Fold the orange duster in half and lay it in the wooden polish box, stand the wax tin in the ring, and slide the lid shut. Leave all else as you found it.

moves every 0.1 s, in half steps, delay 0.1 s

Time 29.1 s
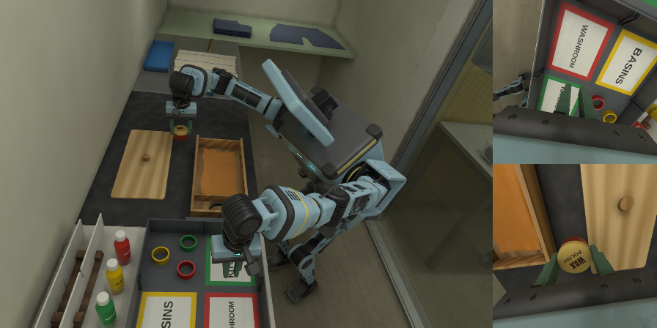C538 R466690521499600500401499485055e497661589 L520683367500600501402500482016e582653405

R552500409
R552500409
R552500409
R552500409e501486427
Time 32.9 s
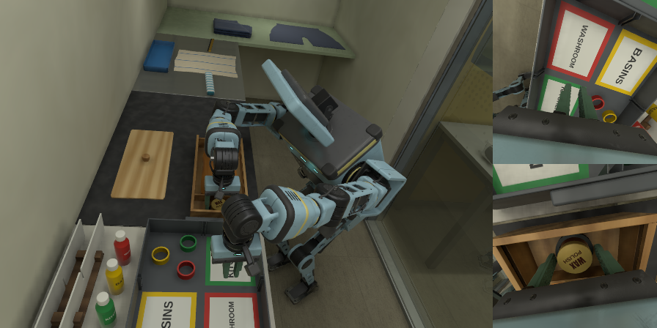C538 R510708444498600499401498486072e506662522 L520683367500600501402500482016e582653405

R499418498e520452492
R486412510
R461434531
R436470551
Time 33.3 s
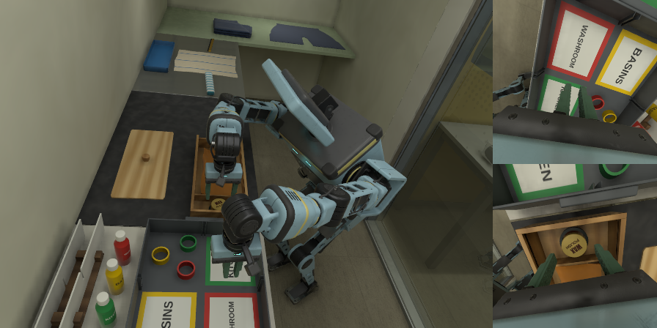C538 R509693445498600499401498486072e509654522 L521683367500600501402500482016e582652405

R419496562500502500500
R414514568e464510561
R415520570502502499500e469510562
R415520570
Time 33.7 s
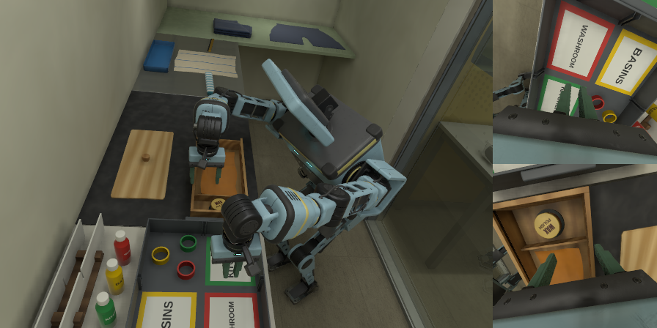C538 R493690457498600499401498487072e503654533 L520683367500600501402500482016e582653405

R412520569500502500500
R412520569
R414520568500502500500e484510543
R412520569
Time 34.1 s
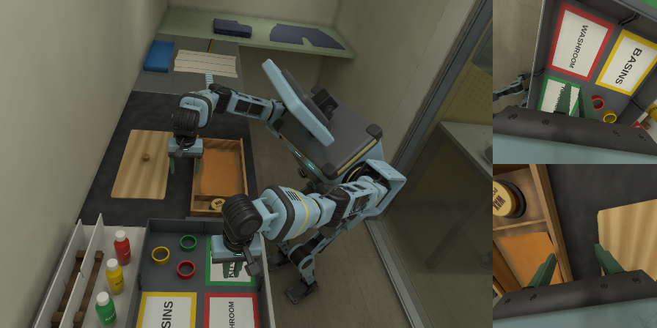C538 R474694472499600499401499488072e497658545 L520683367500600501402500482016e582653405

R414518568501502502500
R412518569501504502500
R412520569
R414520568e495508510
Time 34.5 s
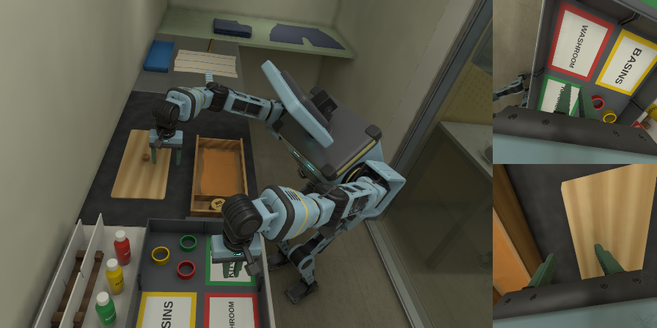C538 R455698487499600500401499490072e495661552 L521683367500600501402500482016e582653406

R415520565500502500500e498504499
R429516555
R452514540
R473506521
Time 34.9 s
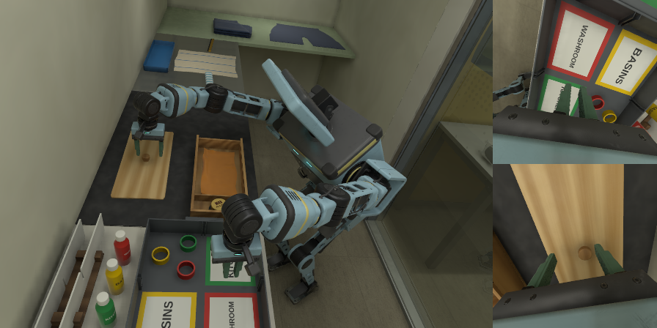C538 R438702501499600500400499491072e494663553 L521683367500600501402500482016e582653405

R488502508
hold
hold
R500508500502502501480
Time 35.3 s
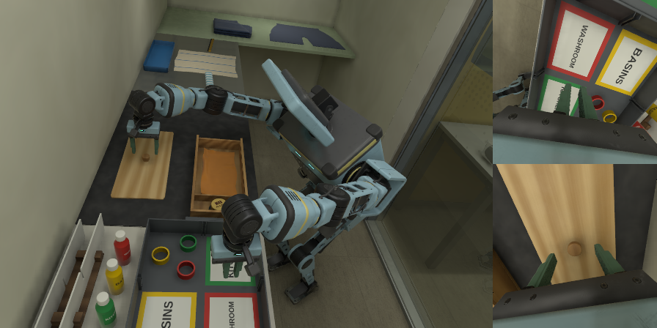C538 R434703504499600500400499491072e494664551 L521683367500600501402500482016e582653405

R501518502
R501530502
R501536502
R500532500
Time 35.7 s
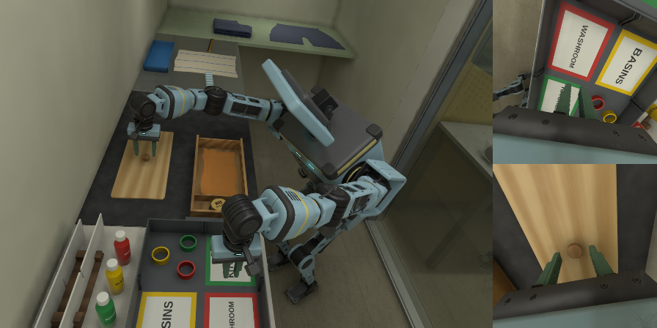C538 R434707504498600501400498492052e494665553 L521683367500600501402500482016e582653405

R500522500
R500512500
hold
hold
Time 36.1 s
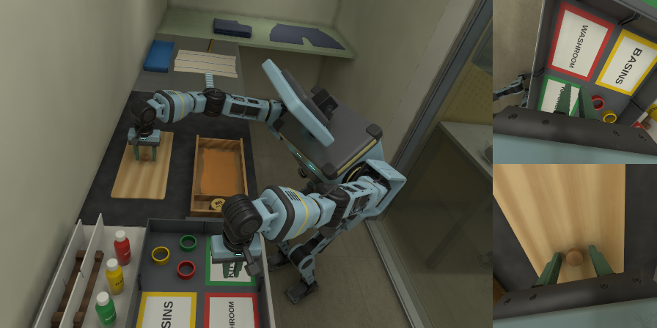C538 R434712504498600501400498492052e493668554 L520683367500600501402500482016e582653405

R500500500
R500500500500500500460
R500500500500500500460
R500500500500500500460
R500500500500500500467
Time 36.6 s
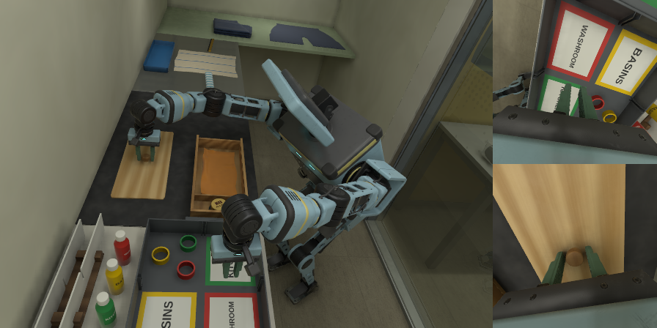C538 R434712504498600501400498492032e493668554 L521683367500600501402500482016e582653405

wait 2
R500498500
R500484500
R500462500
R499430498
